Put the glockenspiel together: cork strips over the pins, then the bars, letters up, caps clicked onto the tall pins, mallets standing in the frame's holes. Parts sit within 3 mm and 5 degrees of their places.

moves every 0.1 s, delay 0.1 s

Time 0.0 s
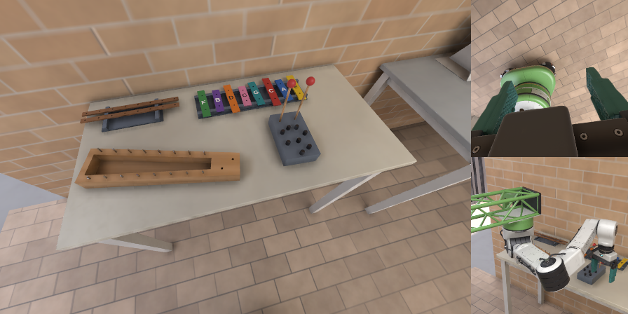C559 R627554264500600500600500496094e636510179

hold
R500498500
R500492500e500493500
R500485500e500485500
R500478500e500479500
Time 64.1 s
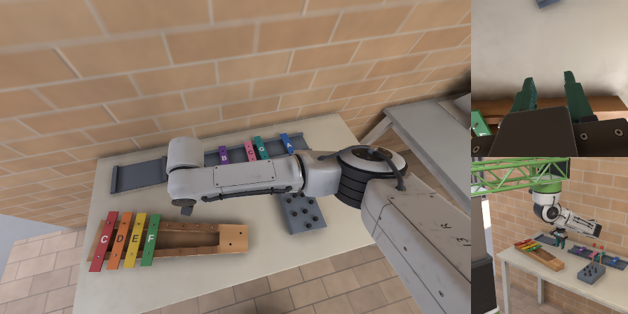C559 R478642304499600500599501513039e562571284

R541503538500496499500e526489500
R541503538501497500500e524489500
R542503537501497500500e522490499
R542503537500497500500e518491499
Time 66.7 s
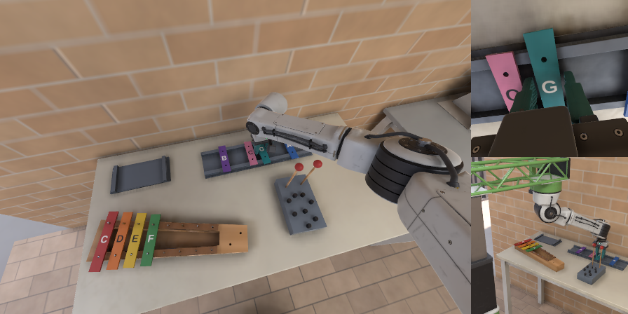C559 R527656352500600500596500527035e572567285

hold
hold
R500497500
R500487500
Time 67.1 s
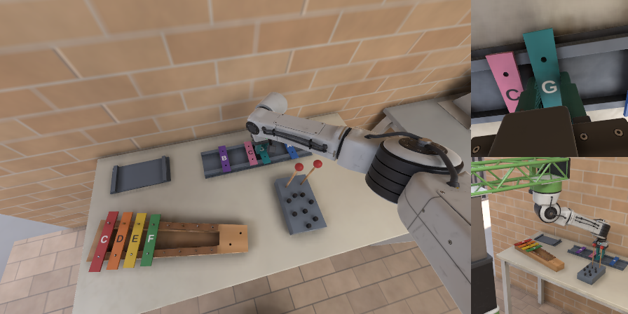C559 R527656352500600500596500527029e572567285

R499474499e511485504
R495466494
R488467487
R478478477499502500500
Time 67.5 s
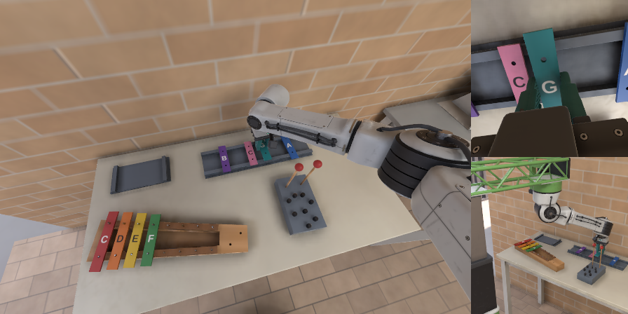C559 R525645350500600500596500527029e578561285

R470489468499503500500
R465497462500504500500e500505498
R464500461500504500500e496506499
R464500461499504500500e492508500
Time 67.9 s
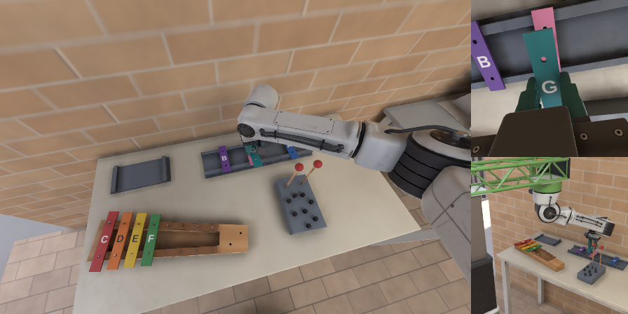C559 R512641336500600500597500522029e578563284

R464500460499503500500e489510500
R463499461500503500500e487510500
R463500461500503500500e484511500
R464500461500503500500e481511500
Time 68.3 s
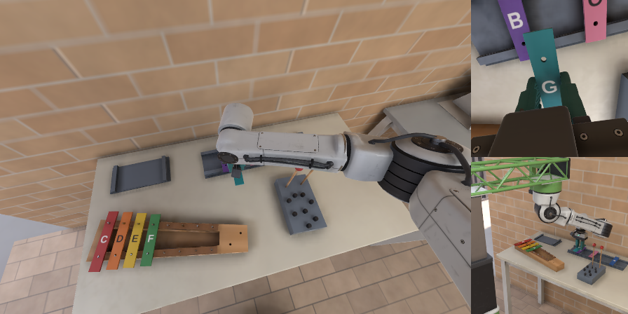C559 R497640319500600500598500517029e573567284

R464500460500504500500e479511500
R463500460500504500500e476511500
R464500461500503500500e474511499
R464499461499504500500e472511498
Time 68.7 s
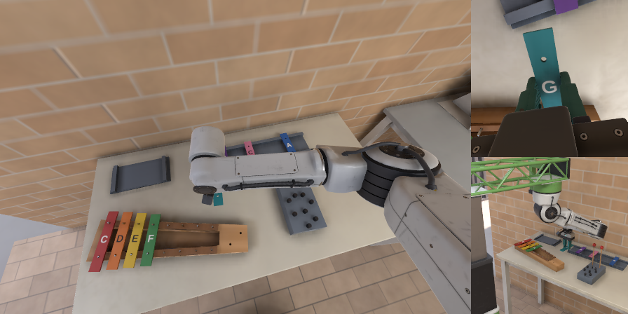C559 R481641302500600500599500512029e563571284

R464499461500505500500e470511498
R463500461500505501500e468512497
R463501461500504501500e466511495
R463502461500503500500e464510494
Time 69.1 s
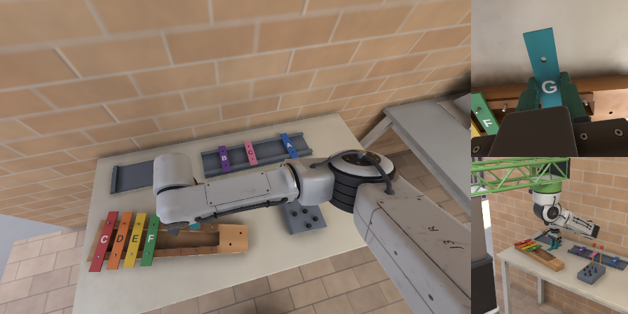C559 R467641287500600500600500506029e553575283

R464502462500502500500e463509493
R468503465e467508492
R474502471500501501500e472505492
R485501483
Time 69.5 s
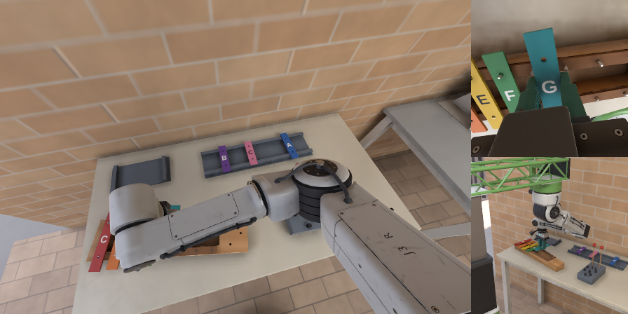C559 R451642269500600500600500502029e535579279

R495500494
hold
R500500500
hold
R500503500
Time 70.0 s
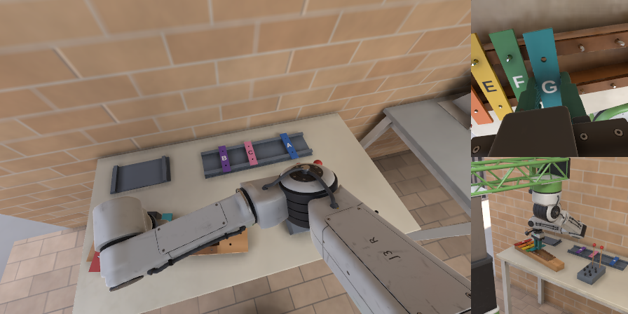C559 R448642267499600500600501502029e534580279

R500506499500501499500
R500508499
R500509499500500500500
R501510500
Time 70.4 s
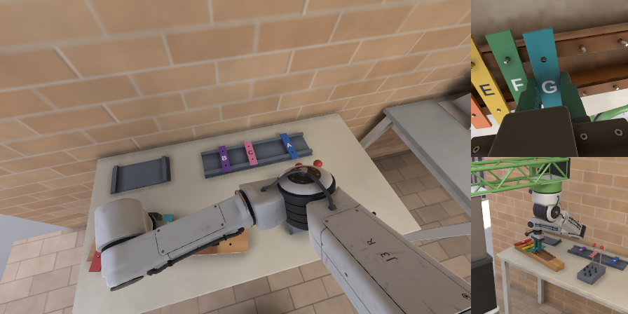C559 R448645266500600500600500501029e533581278

R501510500
R500506500
hold
hold
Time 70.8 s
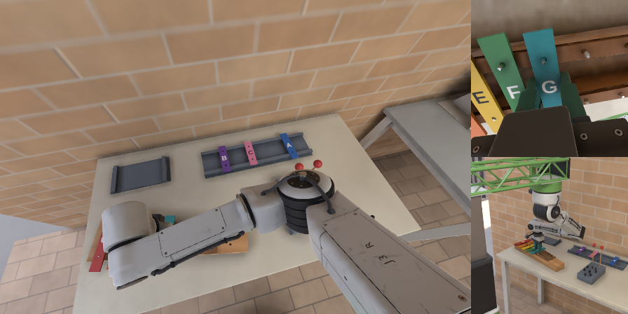C559 R448649266500600500600500501029e533582277

R500500500500500500510
R500500500500500500507
hold
hold
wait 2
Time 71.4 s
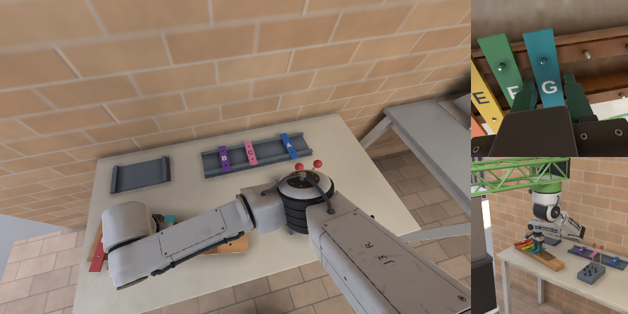C559 R448649266500600500600500501036e533582277

R500497500
R500486500
R503475502500500500506e503490509
R515476512500499500500e515488511
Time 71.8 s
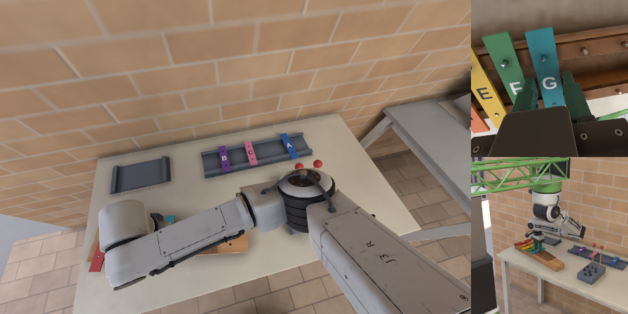C559 R448645267500600500600500501036e533582277

R527484524500498500500e529490511
R536494532500497500500e538493508
R540500535500497500500e541493506
R542502537500497500500e542492504
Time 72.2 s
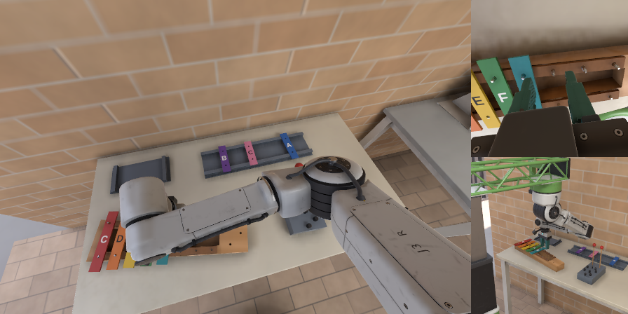C559 R463639279499600500600501505042e549577282

R543503537500497499500e540492502
R543503537500497499500e538491501
R543503537500497500500e536490500
R542503537500497500500e534489498
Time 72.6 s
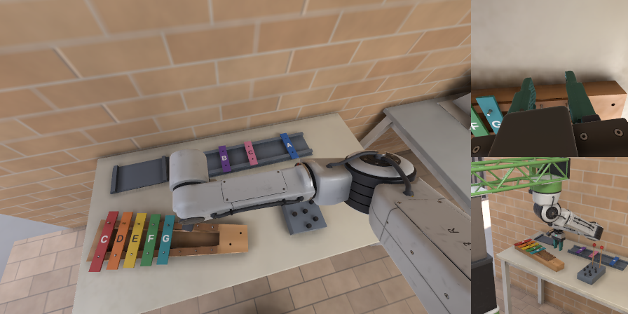C559 R481641295500600500600500509042e566573283

R542503537500497500500e531489497
R542503537500497500500e528489497
R542503537500498500500e526489497
R542502537500498499500
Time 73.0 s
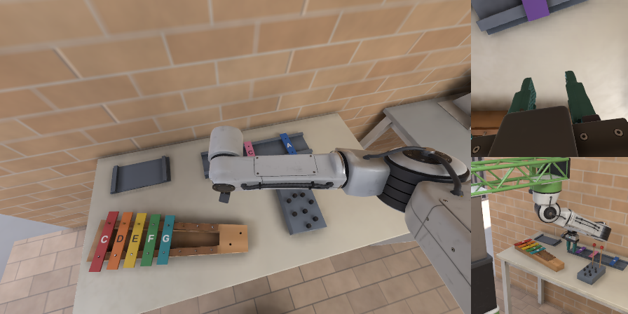C559 R497642310500600500599500513042e576570282

R543502537500497499500
R542503537500497500500
R542503537500497500500
R542502537500497500500e512489500
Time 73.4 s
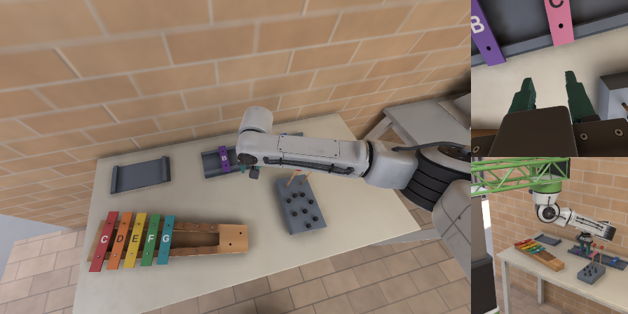C559 R515644326500600500598500517042e584566280

R543502536501497500500e510489501
R543502536501496500500e506492501
R543503535500495500500e503493501
R545503533e502493502
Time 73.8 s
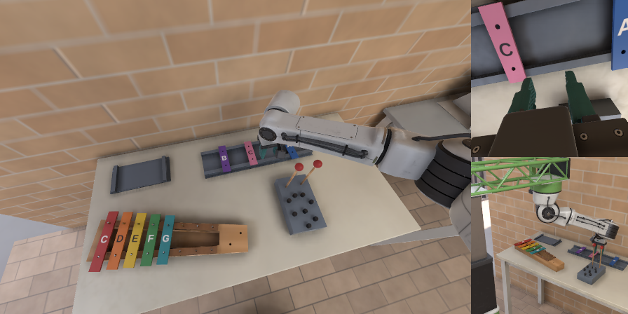C559 R536645343500600499597500524042e589561281

R546502529501498500500e503494502
R544502523
R539502517500499500500
R523501509
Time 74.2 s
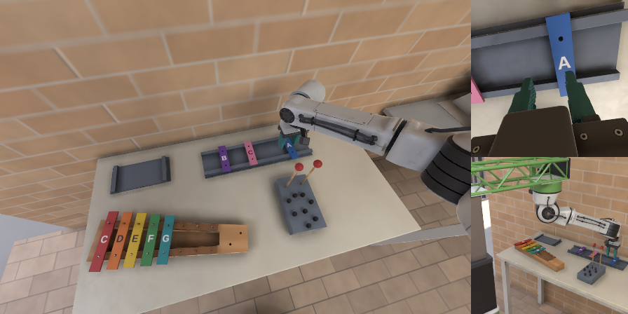C559 R554646354499600500597501526042e590559281

R507500503
hold
R500500500
R500501500
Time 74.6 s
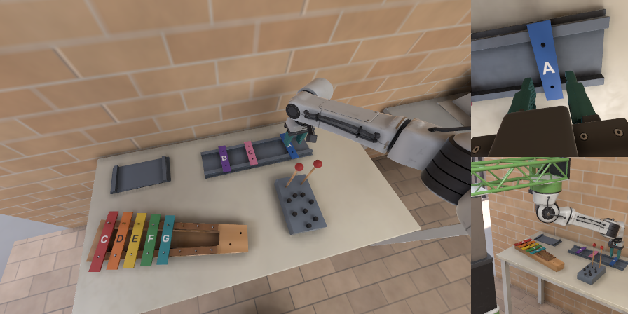C559 R556646355499600500596501526042e590559281

R499510503
R497520506
R497523505
R499518502
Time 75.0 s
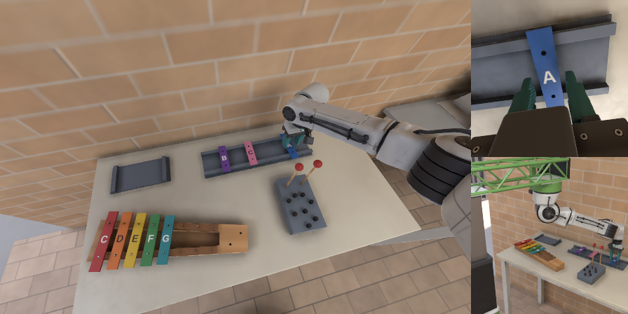C559 R555653357499600499597501526042e584563282

R500510500
R500503500
hold
R500500500500499500460
R500500500500499500460
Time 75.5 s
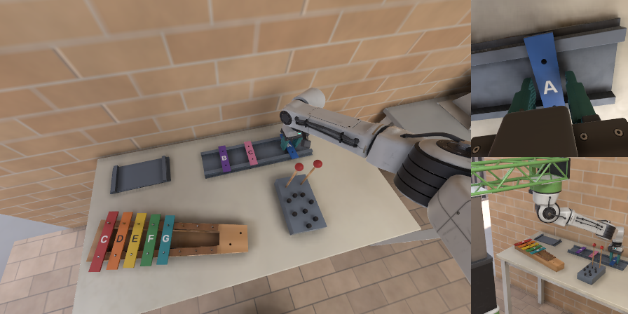C559 R555656357500600500596501526042e582564282

R500500500500500500460
hold
R500499500500500500464
hold
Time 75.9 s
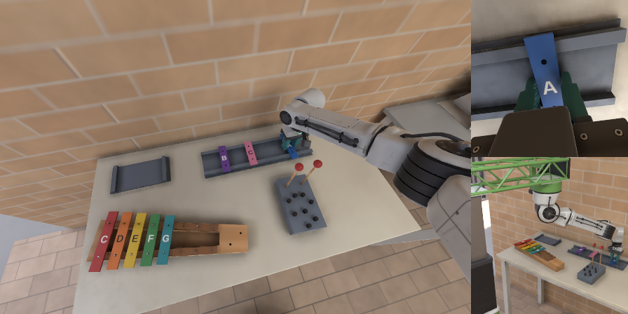C559 R556656357500600500596501527029e582564282

R500497500
R500486500e508489501
R499473499
R493465494
